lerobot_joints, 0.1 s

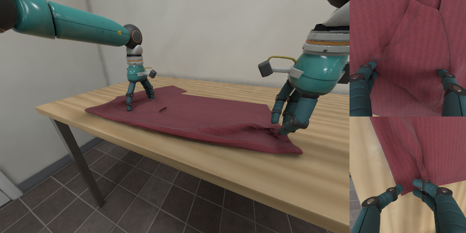R joints 95 46 -78 98 78 -80 74, 511 -78 69, 15 0 -99, 99 0 15, 19, tips 0 -18 145, 12 18 147, -12 18 147. L joints 73 62 -56 65 -98 83 -161, 580 389 18, 1 -1 -100, -100 -1 -1, 126, tips 0 74 145, 12 -73 147, -12 -73 147. Torso joints 449. Base. Head 26 29. Camera 187 39 218, 79 38 -48, 43 -90 0
{"right_j1.pos": 95.4, "right_j2.pos": 45.9, "right_j3.pos": -78.3, "right_j4.pos": 98.2, "right_j5.pos": 78.3, "right_j6.pos": -79.6, "right_j7.pos": 74.0, "right_grip.pos": 15, "right_thumb_x.pos": 0.0, "right_thumb_y.pos": -18.2, "right_thumb_z.pos": 145.3, "right_index_x.pos": 11.5, "right_index_y.pos": 18.3, "right_index_z.pos": 146.6, "right_middle_x.pos": -11.5, "right_middle_y.pos": 18.1, "right_middle_z.pos": 146.6, "left_j1.pos": 73.1, "left_j2.pos": 61.7, "left_j3.pos": -56.3, "left_j4.pos": 65.1, "left_j5.pos": -98.1, "left_j6.pos": 82.7, "left_j7.pos": -161.5, "left_grip.pos": 100, "left_thumb_x.pos": 0.0, "left_thumb_y.pos": 74.1, "left_thumb_z.pos": 145.3, "left_index_x.pos": 11.5, "left_index_y.pos": -73.1, "left_index_z.pos": 146.5, "left_middle_x.pos": -11.5, "left_middle_y.pos": -73.2, "left_middle_z.pos": 146.8, "t1.pos": 449.1, "forward.pos": 0.0, "left.pos": 0.0, "turn_left.pos": 0.0, "pan.pos": 25.8, "tilt.pos": 28.5}

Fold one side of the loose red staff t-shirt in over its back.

{"right_j1.pos": 94.9, "right_j2.pos": 46.2, "right_j3.pos": -79.3, "right_j4.pos": 100.5, "right_j5.pos": 75.3, "right_j6.pos": -77.9, "right_j7.pos": 76.1, "right_grip.pos": 9, "right_thumb_x.pos": 0.0, "right_thumb_y.pos": -14.2, "right_thumb_z.pos": 145.3, "right_index_x.pos": 11.5, "right_index_y.pos": 13.5, "right_index_z.pos": 146.4, "right_middle_x.pos": -11.5, "right_middle_y.pos": 13.0, "right_middle_z.pos": 146.4, "left_j1.pos": 72.9, "left_j2.pos": 61.9, "left_j3.pos": -56.3, "left_j4.pos": 65.5, "left_j5.pos": -98.3, "left_j6.pos": 82.2, "left_j7.pos": -161.4, "left_grip.pos": 100, "left_thumb_x.pos": 0.0, "left_thumb_y.pos": 71.5, "left_thumb_z.pos": 146.0, "left_index_x.pos": 11.5, "left_index_y.pos": -72.8, "left_index_z.pos": 146.8, "left_middle_x.pos": -11.5, "left_middle_y.pos": -73.1, "left_middle_z.pos": 146.9, "t1.pos": 448.9, "forward.pos": 0.2, "left.pos": 0.0, "turn_left.pos": 0.0, "pan.pos": 25.8, "tilt.pos": 28.5}
